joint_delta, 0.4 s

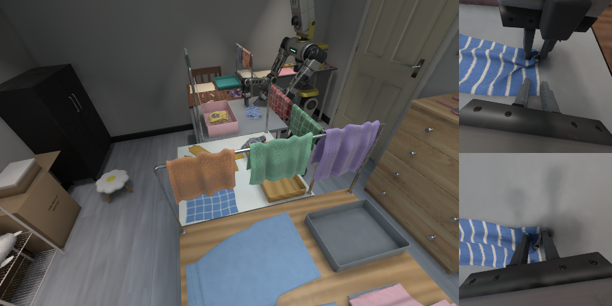R joints 19 4 -19 84 15 -100 12, 436 -127 794, -1 10 -99, 13 -99 -10, 27. L joints 30 -5 -91 81 -15 -82 82, 358 -124 797, 70 -8 -71, -19 -98 -7, 22. Torso joints 485. Base. Camera 883 1452 1583, -12 -76 -64, -98 21 -6

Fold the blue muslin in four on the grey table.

R504494495490496502504494 L501509500505503503497494 B500500500
